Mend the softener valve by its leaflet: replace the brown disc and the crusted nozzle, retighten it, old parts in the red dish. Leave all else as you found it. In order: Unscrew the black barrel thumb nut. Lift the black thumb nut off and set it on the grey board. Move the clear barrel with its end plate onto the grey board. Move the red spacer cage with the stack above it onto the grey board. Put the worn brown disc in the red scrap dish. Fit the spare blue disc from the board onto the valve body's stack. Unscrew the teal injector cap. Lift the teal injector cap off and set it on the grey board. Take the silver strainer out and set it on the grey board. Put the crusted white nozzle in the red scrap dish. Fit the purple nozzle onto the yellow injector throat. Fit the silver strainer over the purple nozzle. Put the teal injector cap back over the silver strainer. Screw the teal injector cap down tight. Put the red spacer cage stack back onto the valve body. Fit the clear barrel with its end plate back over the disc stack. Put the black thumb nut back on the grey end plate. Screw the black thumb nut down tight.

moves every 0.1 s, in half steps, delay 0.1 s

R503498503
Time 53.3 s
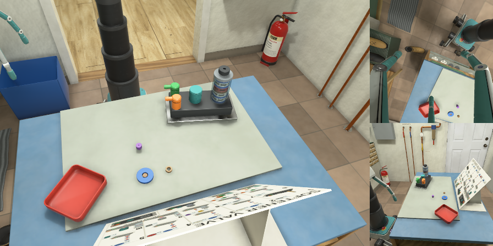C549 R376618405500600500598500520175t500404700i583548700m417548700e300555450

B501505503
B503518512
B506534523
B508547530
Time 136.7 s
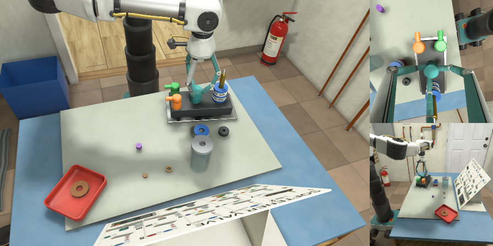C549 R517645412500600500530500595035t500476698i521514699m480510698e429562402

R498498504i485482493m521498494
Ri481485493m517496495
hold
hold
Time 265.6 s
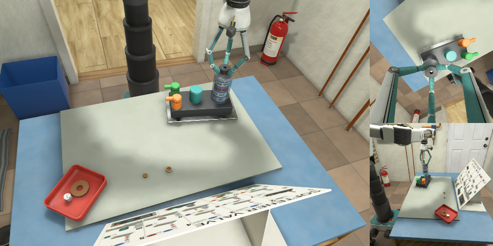C549 R537625414500600500443500582027t500480698i517510699m483511699e448549405

R500500503500642500500
R500500503500642500500i479490493
R500500503500642500500
R501500504500640500500
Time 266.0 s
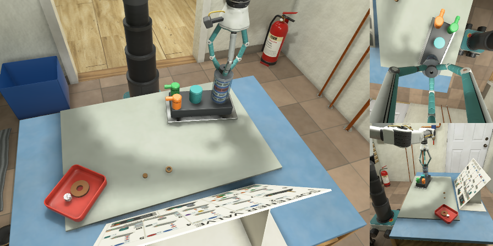C549 R536625414500600500535500594028t500480698i517510699m483511699e447552406

R503500503500640500500
R503500503500634500500
R503500503500594500500
R501500501500550500500i478491492m520487492
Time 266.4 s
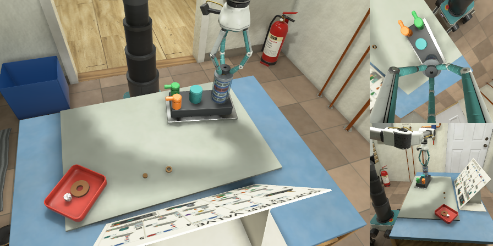C549 R537625414500600499588500548028t500480698i517510699m483511699e448554406

hold
hold
hold
R501500501500498500500t500509497i483493494m515490494
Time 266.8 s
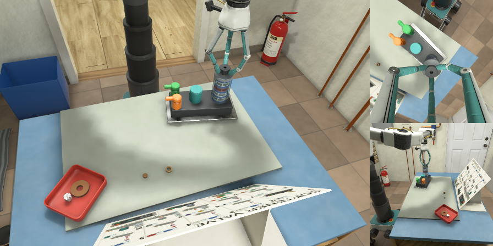C549 R537625414500600500593500536028t500480698i517510699m483511699e448554406

Rt500503499i494498498m505497498
R501498501500498500500t500499500i501500500m499500500
R501498501500490500500t500499500i501501500m499501500
R501498501500452500500t500498500i501501500m499501500
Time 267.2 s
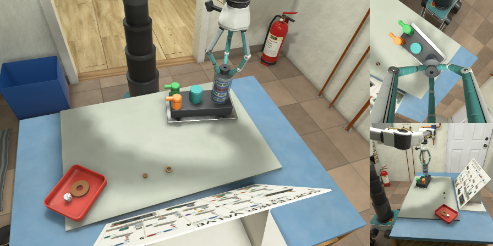C549 R537625414500600500592500539031t500478698i519511699m481512699e448554406

R501498501500406500500t500498500i501501500m498501500
R503498503499374501500t500497500i502501500m497501500
R501498504499362501500t500498500i502500500m498501500
R501498504499360501500
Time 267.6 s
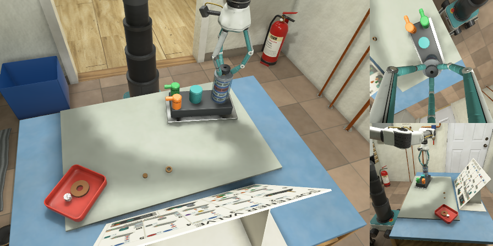C549 R537625414500600499541501591037t500475698i521513699m479513699e448552406

R501498504500360500500t500499500i502501500m499501500
R501498501500360500500t500498501m498501500
R501498501500360500500
R501498501500360500500
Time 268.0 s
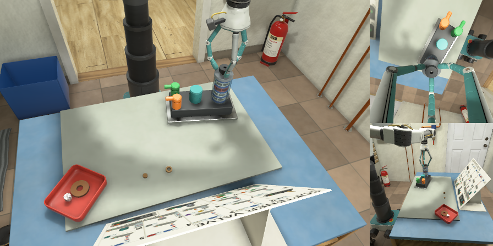C549 R537625414500600500469500595041t500473699i523514699m477514699e448549405

R500498503500358500500
R500498503499358501500
R501498504499358501500
R503498503500360500500
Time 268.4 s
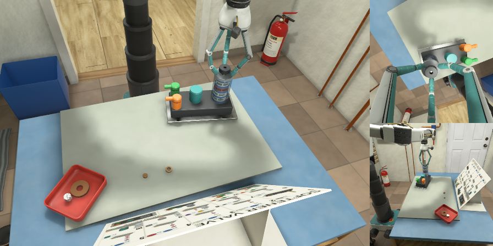C549 R537625414500600499404500529041t500473699i523514699m477514699e448547405

R503498503500360500500
R501498501500360500500
R500498503500360500500
R500498503500360500500
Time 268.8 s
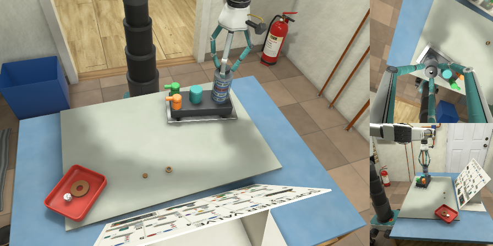C549 R537625414500600500415500448041t500473699i523514699m477514699e448546405

R500500503499358501500
R500500503499358501500
R501498504499358501500
R503498503500360500500
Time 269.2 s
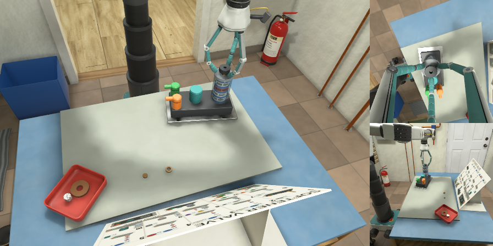C549 R536625414500600499473499404041t500473699i523514699m477514699e448544405

R503498503501360501500
R501498501501360501500
R501498501500360500500
R500498503500360500500
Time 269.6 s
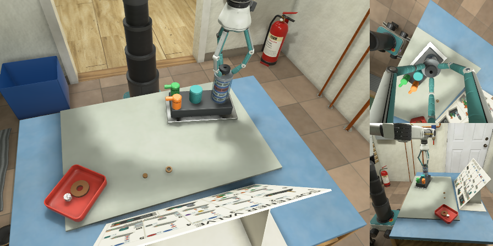C549 R537625414500600500562500422041t500473699i523514699m477514699e449543405

R500498503500366500500
R500498503499406501500
R503498503499452501500
hold
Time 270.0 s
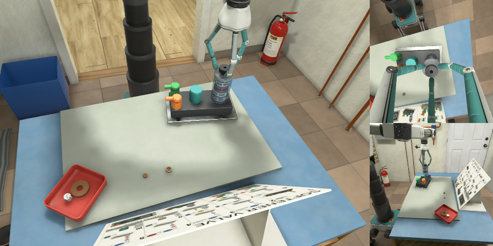C549 R537625414500600499593500463041t500473699i523514699m477514699e449542405

R503498503500496500500
hold
hold
R500498503500502500500t500502500i498499500m501499500
Rt500505500i496498500m503498500
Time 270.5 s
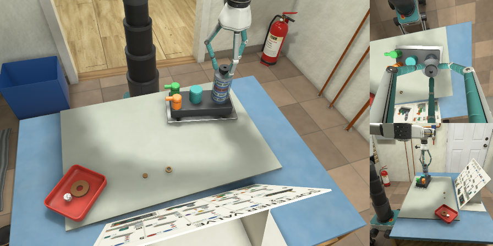C549 R537625414500600500593500464041t500473699i523514699m477514699e449542405

hold
R500500503500510500500t500505500i497498500m503498500
R501500501500550500500t500501500i497498500m503498500
R501500501500594500500i500499500m499500500
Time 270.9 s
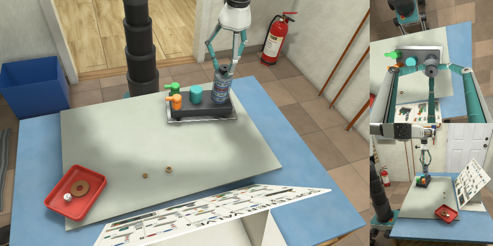C549 R536625414500600500592500460033t500478700i520512699m480512699e448543405

R503498503500626500500t500507498i491495497m507496498e499514501
R503498503500636500500t500513496i484492495m513492496
R501498504500640500500t500517495i480490493m518489494
R501498501499640499500t500511497i487493496m511493496
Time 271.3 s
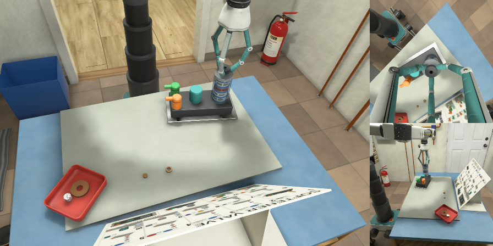C549 R537625414500600500542500409028t500479699i518510699m483510698e448544405

R501498501499642499500
R501498501500642500500
R501498501500642500500t500511497i486492496m512493496
R501498501500640500500i488493496m511493496
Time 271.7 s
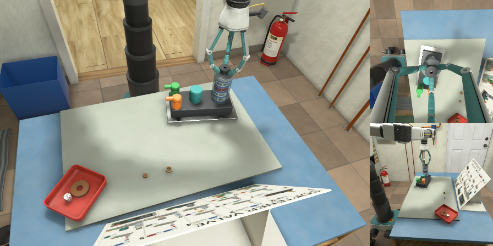C549 R537625414500600500450500413028t500479699i518510699m482510698e448545405

R501498501500640500500t500512496i486492495m514492495
R501498501500640500500t500514496i484490494m516491495
R501498501500642500500t500512496i486492495m514492495
R501498501500642500500t500511497m513492496
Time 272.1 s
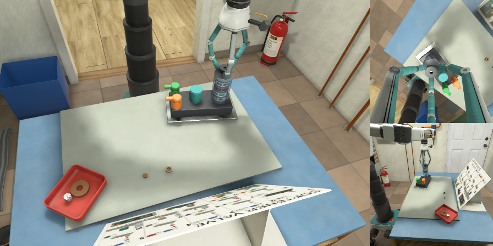C549 R537625414500600500405500470028t500480699i518510699m483510698e448547405

R501498501500642500500t500512496i485491494m515491494
R501498501499640501500t500511497i487492495m513492495
R501498501499640501500t500510497i488492496m512492496
R501498501499640501500i487492495m513492495
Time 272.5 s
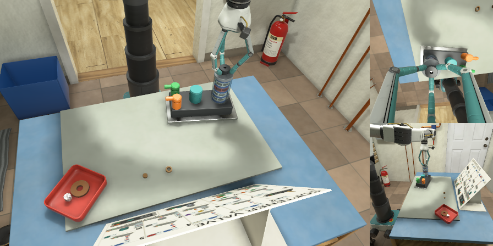C549 R537625414500600500420500560028t500480699i518510699m482511698e448548405

R501498501499642499500t500512496i484490494m515490494
R501498501499642499500t500514496i482489493m517489493
R500498503499642499500i481488493m518488493e497520503
R500498503500640500500
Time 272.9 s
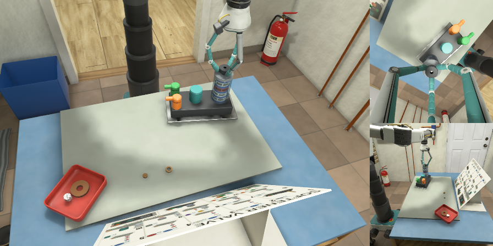C549 R537626414500600500493500600028t500481698i518510699m483511698e448550406

R501498501500640500500t500511497i484490494m514490495
R501498501500640500500t500509497i487493495m511492496
R501498501500642500500
R501498501500634500500
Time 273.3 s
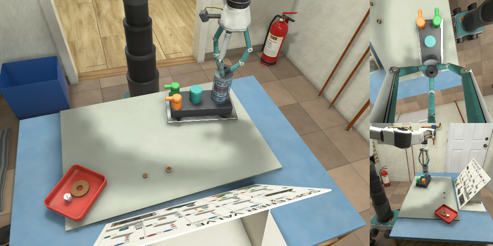C549 R537626414500600500562500579028t500480699i519510699m483511698e448553406

R500498503500594500500t500509498
R501498504500548500500t500510498i484492495m512491496
R503498503500516500500t500511497m513490495
Rt500509497i486493495m511491496
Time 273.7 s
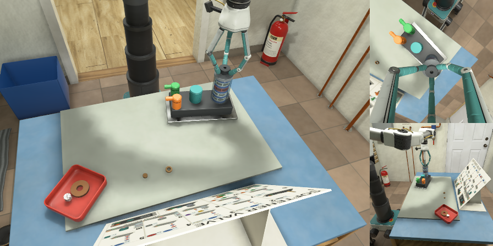C549 R537626414500600500593500537028t500480699i518510699m483511698e448554406

Ri486493496
Rt500507498i489495497m508494497
Rt500503499i496498499m503498499
R500498503500498500500t500500501i501500500m500501500
Rt500499500i501501500m499501500
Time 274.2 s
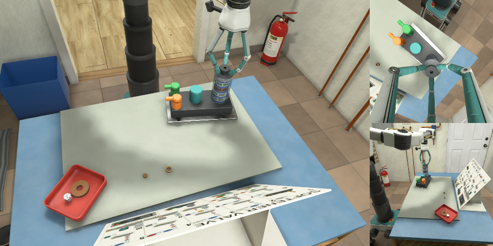C549 R537626414500600500593500537030t500479699i519510699m482511698e448554406

R500498503500490500500t500498500i502501500m498501500
R501498501499452501500i502501500m498501500
R501498501499406501500t500497500i502501500m498501500
R503498503500374500500t500497500i502501500m498501500
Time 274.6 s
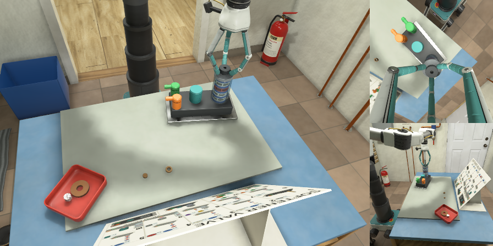C549 R537625414500600500581500559035t500476699i522512699m480512698e448553406

R501498504500362500500t500497500i501501500m497501500
R500498503500360500500i501501500m498501501
R500498503500360500500m498501501
R500498503500360500500
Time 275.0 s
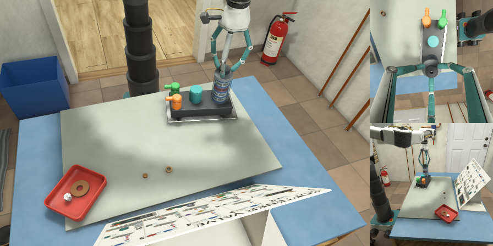C549 R537625414500600500500500600041t500473699i523513699m477514699e448551406

R500500503500360500500
R503498503500360500500
R503498503500358500500
R503498503499358501500
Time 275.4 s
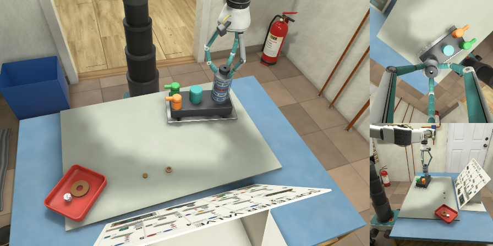C549 R537625414500600500433500574041t500473699i523513699m477514699e448549405

R500498503500360500500
R500498503500360500500
R500498503500360500500
R501498501500358500500
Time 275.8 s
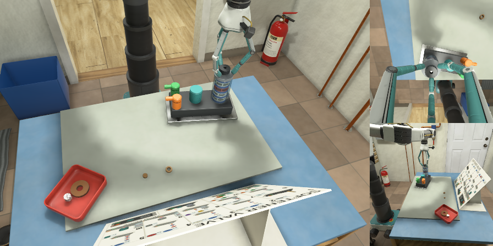C549 R536626414500600500400500498041t500473699i523513699m477514699e448547405

R503498503500360500500
R503498503500360500500
R500498503500360500500
R500498503500358500500
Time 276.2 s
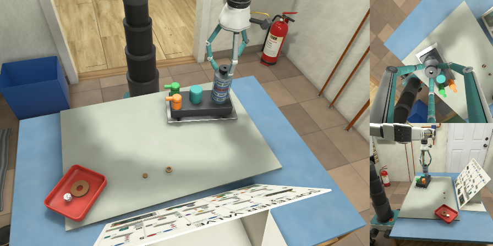C549 R537625414500600500443500418041t500473699i523513699m477514699e448545405

R500498503500358500500
R501498501500358500500
R501498501500360500500
R501498501500360500500
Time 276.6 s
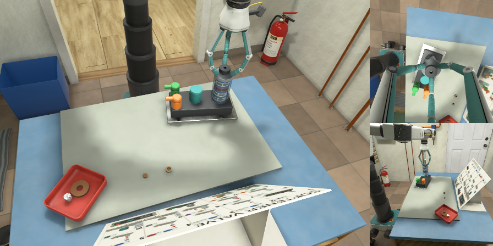C549 R537625414500600500515500401041t500473699i523513699m477514699e448544405

R501500504499360501500
R501500504499360501500
R501500504499366501500
R501498501500406500500
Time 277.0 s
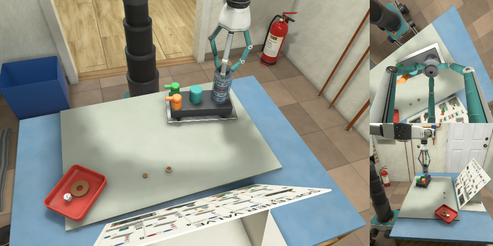C549 R537626414500600499583500445041t500473699i523513699m477514699e449543405

hold
R500498503500484500500
hold
R501498504
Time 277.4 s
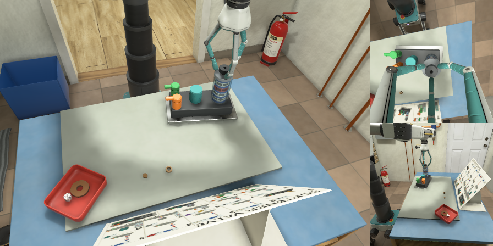C549 R537626414500600499593500464041t500473699i523513699m477514699e448543405

Rt500502500i498499500m502498500
R501498501500502500500t500504500i496498500m504497500
hold
R501498501500504500500t500504500i496498500m504498500
R501498504500510500500t500502500
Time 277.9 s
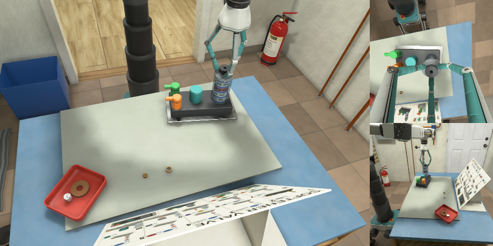C549 R537626414500600500593500463033t500477699i520511699m480511699e448543405

R501498504500550500500t500506498i491495497m508495497
R501498504500592500500t500506498m508495497
R501498501500626500500t500508498i489495497m510493497
R501498501500636500500t500509498i488495496m511492496
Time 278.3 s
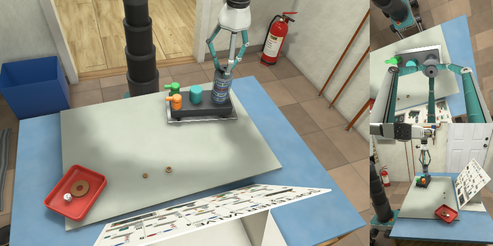C549 R537626414500600500568500427029t500479699i519510699m483511699e448543405

R501498501500640500500i487494496m512492496
R503498503500640500500t500509497e499514501
R503498503500642500500
R503498503499642499500i487495496
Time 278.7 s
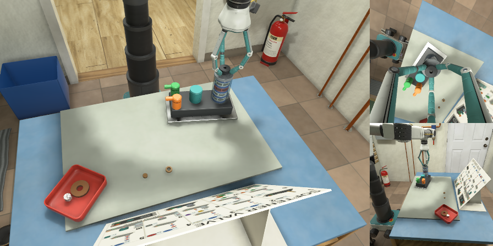C549 R537626414500600500490500400028t500479698i518510699m483510699e448545405

R501498501499642499500
R501498501500640500500t500511497i485494495m514490494
R501498501500640500500t500512496i483492494m517489493
R501498501500640500500t500514496i481491493m519488492
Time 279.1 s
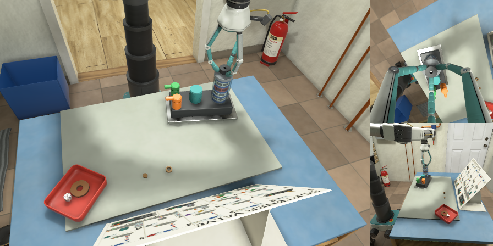C549 R537626414500600500419500441028t500479698i517510699m482510699e448546405

R501498501499642499500
R501498501500642500500
R501498501500642500500
R501498501500640500500
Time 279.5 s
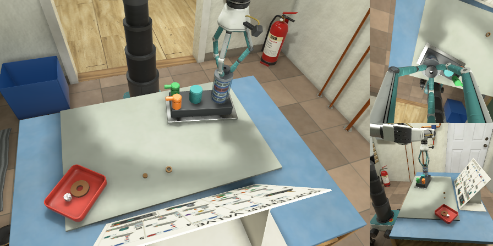C549 R537626414500600500401500512028t500480698i517510699m482510699e448547405

R501498501499640501500
R501498501500642500500
R501498501500642500500
R501498501500642500500e500516503
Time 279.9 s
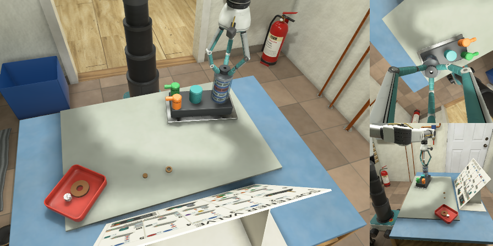C549 R537626414500600500452500588028t500480698i517511699m483511699e448549405

R501498501500640500500
R501498501499640501500
R501498501499640501500t500507498i487494496m512490495
R500498503500642500500t500509498i485492495m514488495
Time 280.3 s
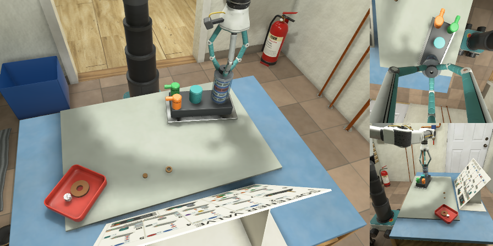C549 R537626414500600500524500597028t500480698i518511699m483511699e448551406

R501498501499642499500t500511497i482491494m516487494
R501498501499634499500t500513496i480490493m518487493
R501498501500594500500t500511497i482492494m516488494
Rt500513496i480491493m518487493
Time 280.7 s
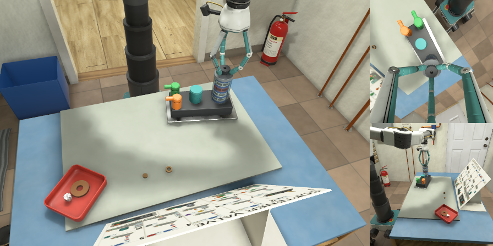C549 R537626414500600500590500543028t500480698i518510699m483510699e448553406

R501498501500516500500m517487493
hold
hold
hold
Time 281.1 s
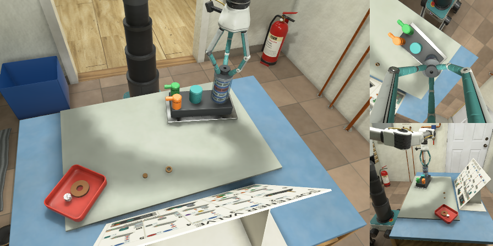C549 R537626414500600500593500536028t500480698i518510699m483510699e448554406

Rt500510497i485493495m513490495
R501498501500498500500t500503499i495498498m504497498
R501498501500496500500t500499500i501500500m499500500
R500498503499488501500t500499500i501501500m499501500
R500498503499450501500t500498500i501501500m498501500
R501498504499406501500t500498500i501501500m498501500
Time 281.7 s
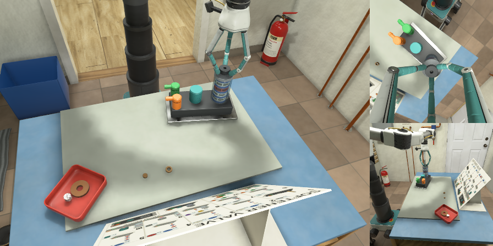C549 R537626414500600499589500545033t500478698i520512699m481511699e448553406

R501498504500374500500t500497500i502500500m498501500
R501498501500364500500t500499500
R501498501500360500500t500499500i502501500m497501500
R500498503499360501500t500499500
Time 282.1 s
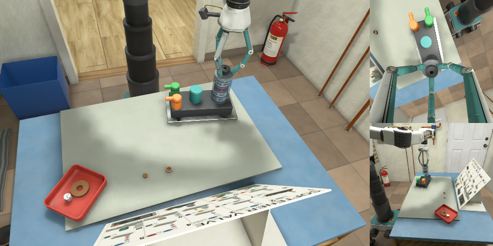C549 R537626414500600500532500595037t500475698i522512699m479512699e448551406

R501500504499360501500t500498501
R501498504500360500500
R503498503501358501500
R501498501500358500500
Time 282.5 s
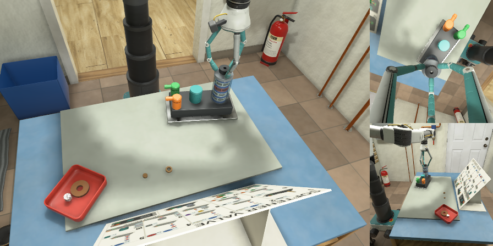C549 R537626414500600500459500591040t500473699i523513699m477513699e448549405

R501498504500358500500
R500498503500360500500
R500498503499360501500
R501498501499360501500
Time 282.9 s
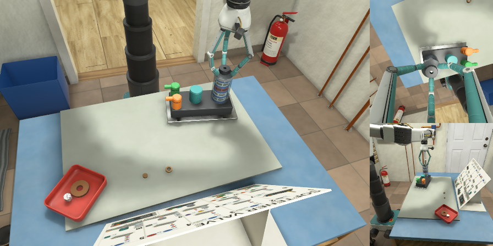C549 R536626414500600500404500530040t500473699i523513699m477513699e448547405

R503498503500360500500
R503498503500360500500
R500498503500360500500
R500498503500358500500
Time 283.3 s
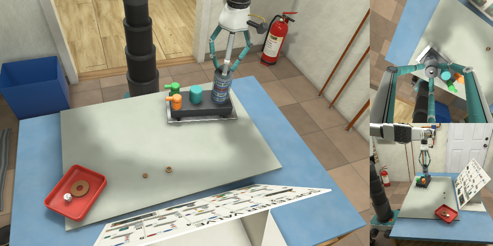C549 R537626414500600500414500448040t500473699i523513699m477513699e448545405

R500498503500358500500
R501498501500358500500
R501498501500360500500
R503498503499360501500
